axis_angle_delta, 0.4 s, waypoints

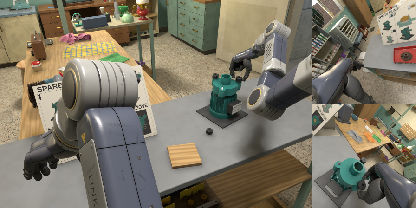R 383 -577 185, -1 -1 -100, 97 -24 0, 17, tips 15 24 124, 15 70 126, 6 43 72, -10 40 64, -22 40 57. L 513 240 329, 0 0 -100, -100 -3 0, 96, tips 15 12 123, 21 -106 124, 4 -106 125, -13 -107 122, -28 -104 102. Base. Camera 224 432 667, 42 -73 -53, -88 -47 -4

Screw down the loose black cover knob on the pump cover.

right position: -0.1 -0.1 -0.3; rotation: 0.02 0.00 1.00 36.3; gripper: 0.7; thumb: 0.0 0.6 0.1; index: 0.0 -0.7 0.0; middle: 0.0 0.0 0.2; ring: 0.0 0.0 0.3; little: 0.1 -0.1 0.3
left position: 0.0 -0.1 0.0; rotation: 0.20 -0.05 -0.98 0.2
base: 0.0 0.0 0.0
